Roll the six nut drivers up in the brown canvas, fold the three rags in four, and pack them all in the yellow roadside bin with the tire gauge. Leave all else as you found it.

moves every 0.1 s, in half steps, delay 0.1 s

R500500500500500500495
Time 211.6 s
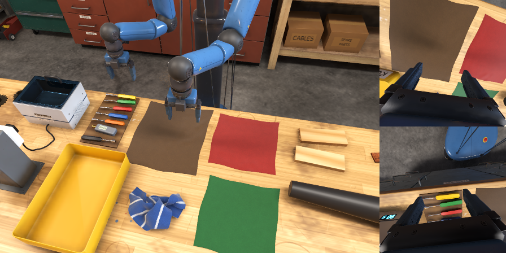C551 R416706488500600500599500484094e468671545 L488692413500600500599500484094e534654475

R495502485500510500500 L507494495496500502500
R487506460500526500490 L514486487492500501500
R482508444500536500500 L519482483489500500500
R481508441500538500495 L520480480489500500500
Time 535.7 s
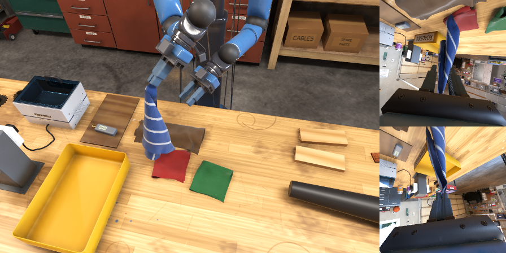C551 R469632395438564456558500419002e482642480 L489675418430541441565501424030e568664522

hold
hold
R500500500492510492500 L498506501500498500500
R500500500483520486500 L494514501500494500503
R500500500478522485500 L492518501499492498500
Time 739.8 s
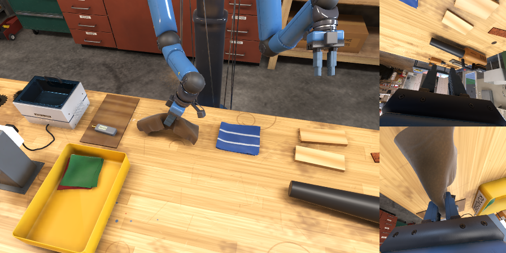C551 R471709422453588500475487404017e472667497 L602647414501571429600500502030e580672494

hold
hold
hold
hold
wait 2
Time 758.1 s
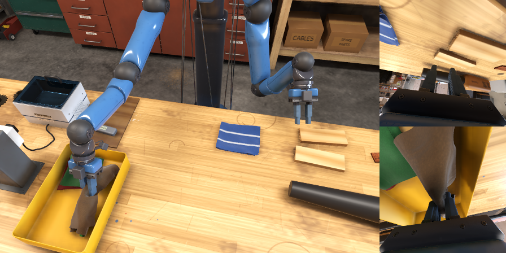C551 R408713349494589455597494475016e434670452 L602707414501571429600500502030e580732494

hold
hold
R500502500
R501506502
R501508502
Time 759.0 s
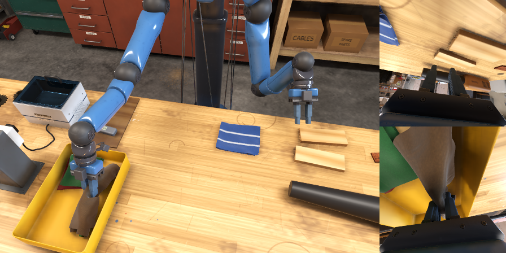C551 R408716349494589455597494475016e434671452 L602707414501571429600500502030e580732494

R500510500
R501512502
R501510502
R501512502
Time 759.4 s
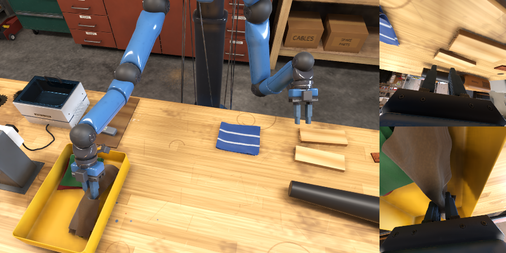C551 R408718349494589455597494475016e434672452 L602707414501571429600500502030e580732494

R501512502
R501512502
R502514499
R502514499
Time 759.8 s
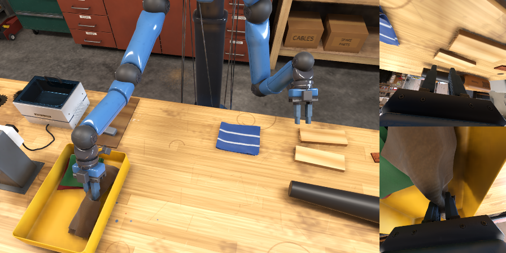C551 R408721349494589454597494475016e434672452 L602707414501571429600500502030e580732494

R501514502
R501518502
R501522502
R501526502
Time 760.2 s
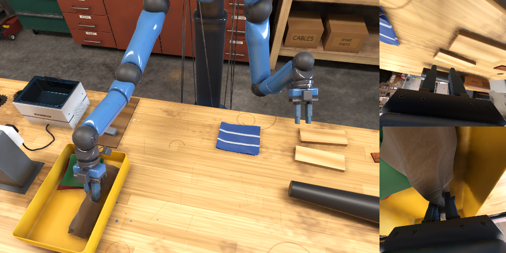C551 R408721349494588454597494475016e434673452 L602707414501571429600501502030e580732494

R503530501
R503532503
R502526499
hold
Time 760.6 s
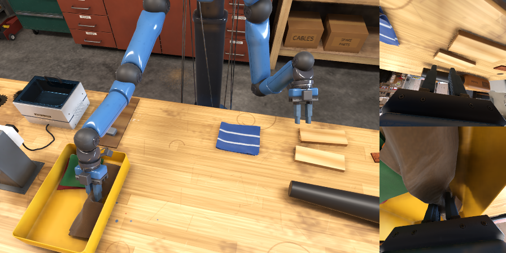C551 R409724349494588454597493475016e435673452 L602707414501571429600501502030e580732494

R497518503
hold
hold
R498512501
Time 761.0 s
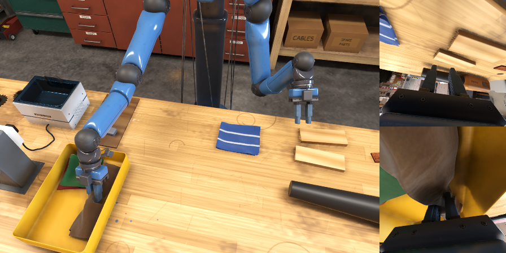C551 R409725349494589454597493475016e435674452 L602707414501571429600501502030e580732494

hold
hold
R498508501503500501507
R496504502503500501510
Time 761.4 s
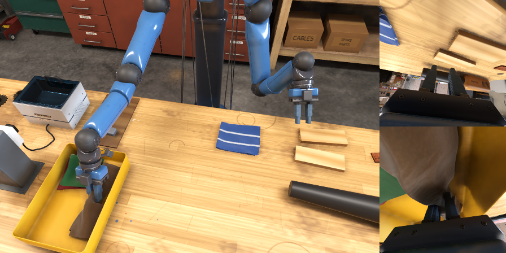C551 R409725349494589454597494475016e435673452 L602707414501571429600501502030e580732494

R498502501
R498498501500500500507
hold
hold
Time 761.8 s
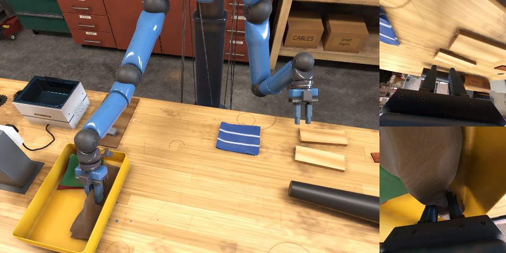C551 R408725349494589455597494475026e435674453 L602707414501571429600500502030e580732494

R500496500500500500496
hold
hold
R501500502500500500507
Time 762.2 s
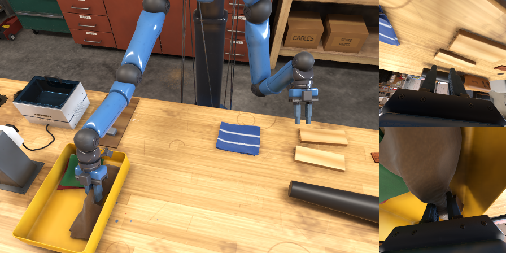C551 R408724349494589455597494475022e435673452 L602707414501571429600500502030e580732494

hold
hold
hold
hold
